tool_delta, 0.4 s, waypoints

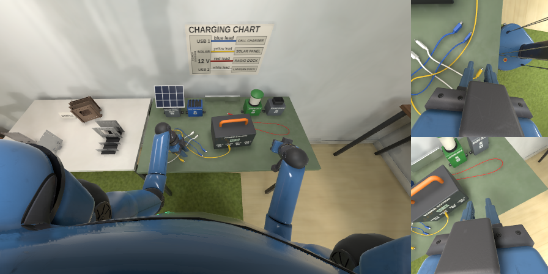R 354 642 370, 20 71 67, 95 3 -32, 28. L -119 803 400, 38 92 -9, -13 -4 -99, 28. Base. Camera 898, 0 84 54, 100 0 0

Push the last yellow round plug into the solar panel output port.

R500500500 L456506513486504542500 B500500500
